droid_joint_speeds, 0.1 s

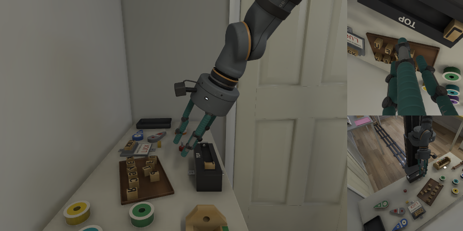R joints -2 37 6 130 23 19 40, 559 -192 103, 47 -17 -87, -84 23 -50, 40. Torso joints 665. Base. Camera 459 311 320, 24 -94 -25, -97 -24 -4

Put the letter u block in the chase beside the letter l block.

[-1.01, 0.97, 0.58, -0.66, -1.39, -0.21, 2.09, 0.69, 0.000, 0.000, 0.000, 0.00]
